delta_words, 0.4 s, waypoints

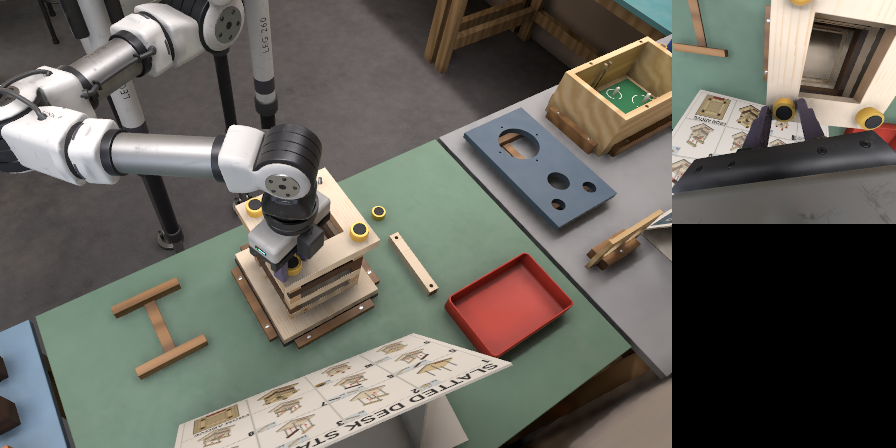R -26 635 358, 0 100 0, 62 0 79, 37. Base. Camera 841, 5 83 56, 100 -6 0

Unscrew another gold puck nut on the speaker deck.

R right 0 cw 23 open 5 B500500500
